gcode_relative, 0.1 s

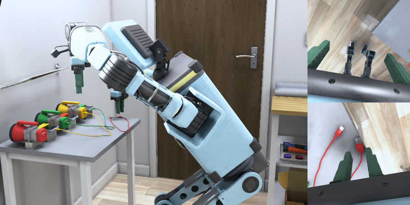R 324 -557 42, 1 -1 -100, -61 -79 0, 27. L 491 106 323, 0 0 -100, 0 -100 0, 110. Base. Camera 381 1585 621, -11 -96 -24, -99 12 -1

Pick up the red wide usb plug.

T1 G91 G1 X-0.1 Y-0.4 Z-2.0 A0.0 B0.0 C-0.5 S27.0
